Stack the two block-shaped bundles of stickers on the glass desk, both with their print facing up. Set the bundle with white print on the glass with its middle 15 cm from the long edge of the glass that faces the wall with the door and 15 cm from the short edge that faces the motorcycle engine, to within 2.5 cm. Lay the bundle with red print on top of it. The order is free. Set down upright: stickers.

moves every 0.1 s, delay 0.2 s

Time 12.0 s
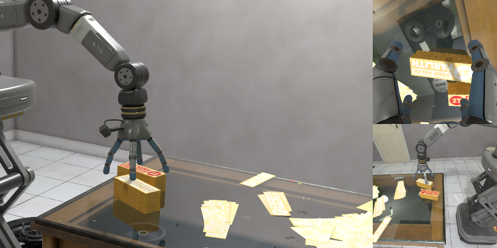C514 R475612593508599491506509599126t500428623i573500623m500578621r428500623e416521622

hold
hold
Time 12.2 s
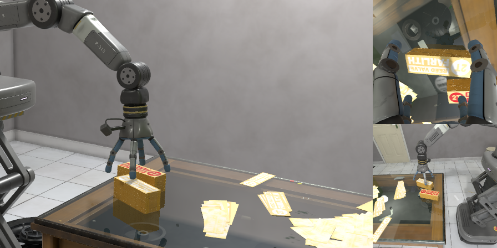C514 R476612595508599490509509599126t500427623i573500623m500574623r428500623e417520624

hold
R498506500t500506500i493500500m500493500r507500500
R497514500500501500500t500512500i488500500m500488500r512500500
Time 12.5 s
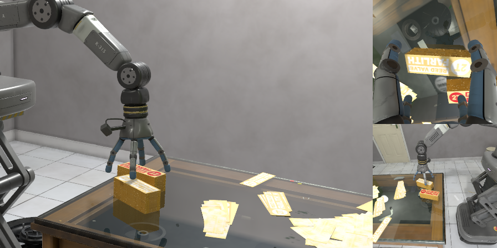C514 R476612595507599490509509599126t500427623i573500623m500573623r428500623e417521624

R497522500m500489500r512500500
R497526499t500509499i490500499m500489499r511500499
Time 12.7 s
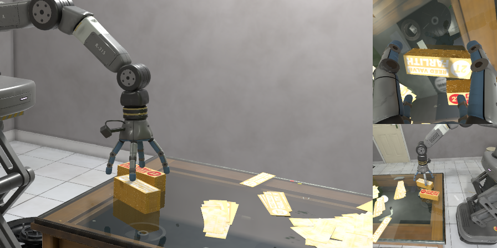C514 R475614595507599490509509599126t500430624i569500624m500569624r431500624e417521624

R498524499t500507500i490500500m500489500r511500500
R499518500t500506500i489500500m500489500r511500500
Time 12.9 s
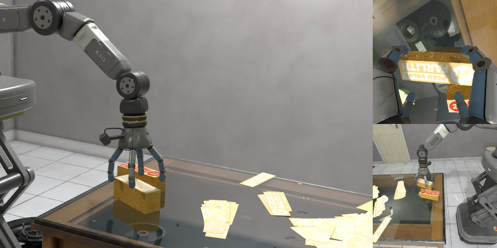C514 R475619595507599490510509599110t500438623i561500624m500561624r439500623e418525623

R499509500t500506500i489500500m500488500r512500500
Rt500506500i489500500m500488500r512500500
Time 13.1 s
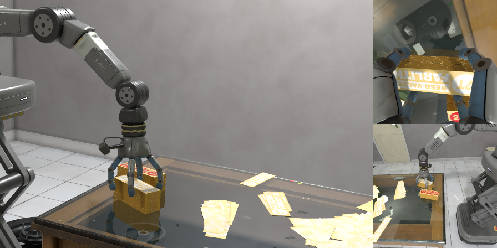C514 R475625595507599490510509599099t500442623i555500623m500555623r446500623e418529623

Rt500507500i489500500m500488500r512500500
Rt500508500i488500500m500488500r512500500
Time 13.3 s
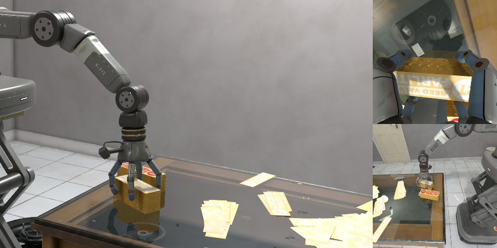C514 R475626595507599490510509599089t500446623i549500623m500548623r452500623e418531623

Rt500509500i488500500m500488500r508500500
Rt500509500i489500500m500489500r498500500
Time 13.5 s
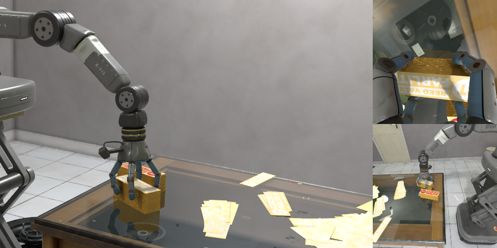C514 R475626595507599490510509599078t500450623i543500624m500542623r458500623e418531623

Rt500511500i500500499m500501500
R498499500t500512500i501500499m500502499
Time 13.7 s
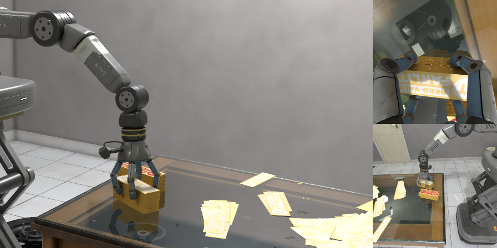C514 R475626595507599490510509599069t500456623i540500624m500538624r462500624e418531623

Rt500503499i490500497m500489497r510500498
Rt500508497i477500493m500474492r523500494
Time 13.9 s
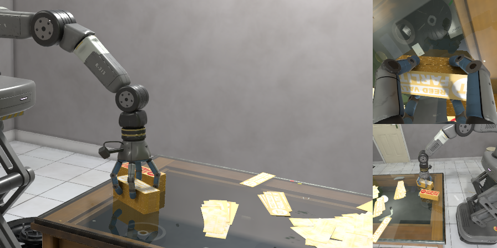C514 R475626595507599490510509599065t500460624i540500624m500539624r459500623e418531623

Rt500515494i467501488m500464486r534500488
Rt500519494i467501488m500465486r532501489
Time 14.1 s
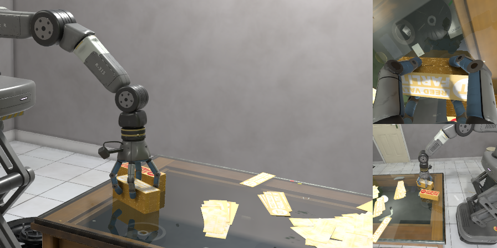C514 R475626595507599490510509599063t500462623i538500623m500538623r460500623e418531623

R499497500i467501488r530501489
R499489500i469501489m501468488r529501490
R499481500i469502489m501468488r529501490
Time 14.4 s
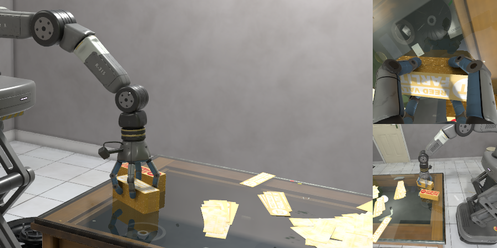C514 R475626595507599490510509599060t500462622i537500623m500536623r463500623e418531623

R499478500i469502489m501468488r529502490
R499478500i469502489m501468487r530502489
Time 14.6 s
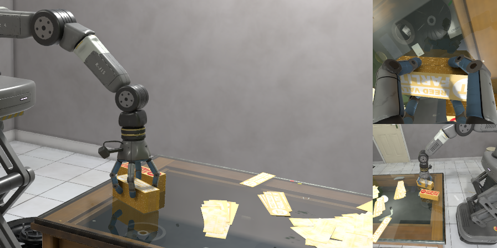C514 R475625595507599490510509599060t500463622i537500623m500536623r463500623e418530623

R499485500i469502489m501468487r530502489
Ri469502489m502468487r530502489
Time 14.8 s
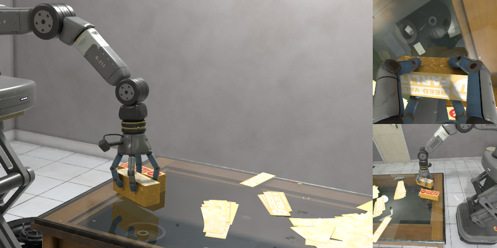C514 R475621595507599490510509599060t500463622i537500623m500536623r463500623e418526623

Ri469503489m502468487r530502489
Ri469503489m502468487r530503489
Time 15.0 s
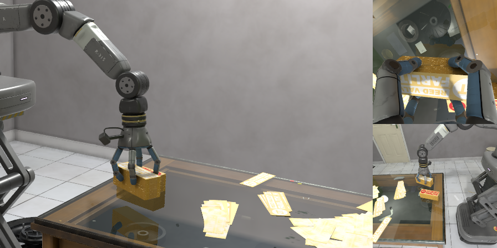C514 R475617595507599490510509599060t500463622i537500623m500536623r463500623e417524623

Ri469503489m502468487r530503489
Ri469503489m502468487r530503489
Ri469503489m502468487r530503489
Ri469504489m503468487r530503489
Ri469504489m503468487r530504489
Ri469504489m503468487r529504489
Ri469504489m503468487r529504489
Ri469504489m503468487r529504489
R498499496500499500500t500517495i469504489m503468487r529504489
R497499489500497500500i469504489m503468487r529504489
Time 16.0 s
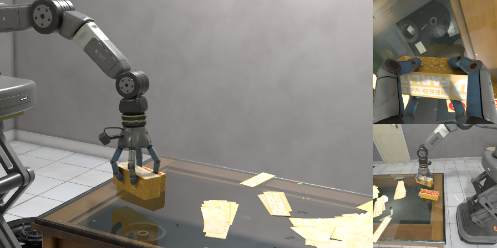C514 R475617595507599490510509599060t500463622i537500623m500536623r463500623e417524623

R496502481500493500500i469504489m503468487r529504489
R495505476500490500500i469504489m504468487r529504489
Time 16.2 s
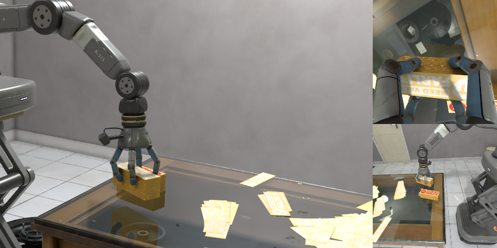C514 R475618594507599490509509599060t500463622i537500623m500536623r463500623e417524623

R495509478500491500500i469505489m504468487r529504489
R496513485i469505489m504468487r529504489
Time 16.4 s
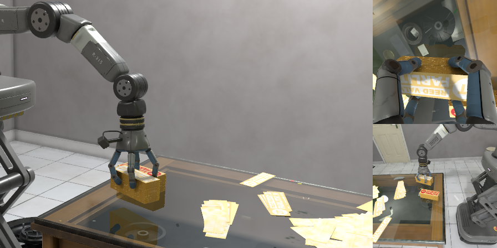C514 R474619589508599491503509600060t500463622i537500623m500536623r463500623e417526621

R498514493i469505489m504468487r529505490
R499511498i469505489m504468487r528505490
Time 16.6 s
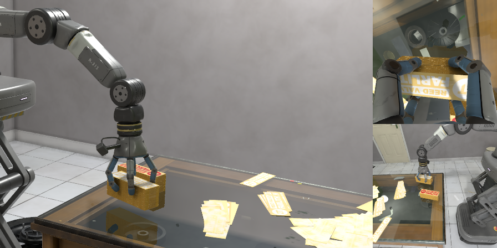C514 R473621585508599492497509600060t500463622i537500623m500536623r463500623e416530618

R499506500i469505489m504468487r528505490
Ri469505489m504468487r528505490
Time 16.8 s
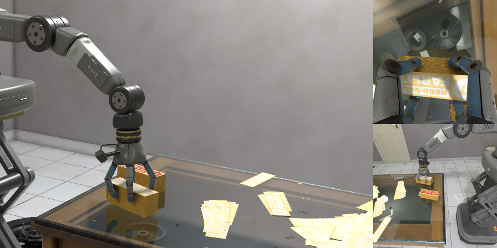C514 R473625584508599492497509600060t500463622i537500623m500536623r463500623e416534617

Rt500516495i469505489m504468487r528505490
Ri469505489m504468487r528505490
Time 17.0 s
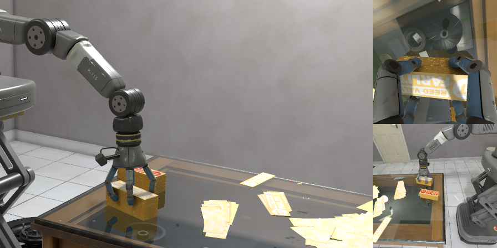C514 R473626584508599492497509600060t500463622i537500623m500536623r463500623e416536617

Ri469505489m504468487r528505490
R499499500t500508498i483503496m502483495r515503496
R499500500t500500501i499500500m500499500r501500500
Rt500498500i502500500m500502500r498500500
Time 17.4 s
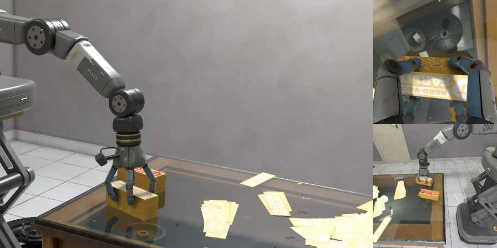C514 R473626584508599492497509600060t500463622i537500623m500536623r463500623e416536617

Rt500496500i504500500m500504500r496500500
Rt500490500i510500500m500511500r489500500
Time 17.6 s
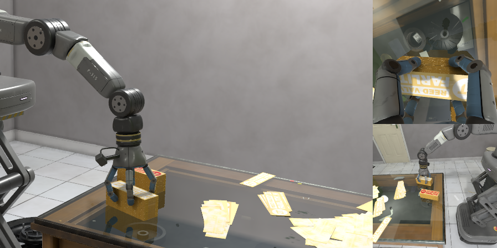C514 R473626584508599492497509600063t500461623i539500623m500538623r462500623e416536617

Rt500475499i524500499m500526499r475500499
Rt500468499i534500498m500535498r466500499
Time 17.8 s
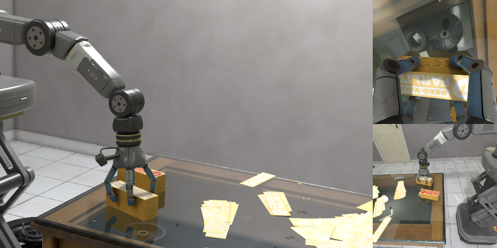C514 R473626584508599492497509600068t500459623i541500623m500540623r460500623e416536617

R498496500t500478500i525500499m500526499r475500499
R498488500t500491500i513500499m500513499r487500499
